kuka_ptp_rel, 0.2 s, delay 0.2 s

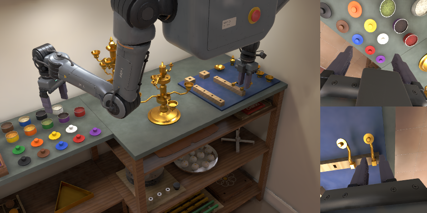R joints 65 79 -124 111 -33 -22 19, 235 -422 66, 2 3 -100, -100 -4 -2, 27. L joints 10 3 21 97 -3 -107 16, 459 400 169, 0 0 -100, 57 -82 0, 94. Torso joints 656. Base. Camera -722 682 898, 70 -45 -56, -56 -82 -3

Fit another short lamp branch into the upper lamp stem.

R: PTP_REL {A1 -0.43, A2 -0.55, A3 -0.06, A4 -0.62, A5 0.54, A6 0.13, A7 -0.01}
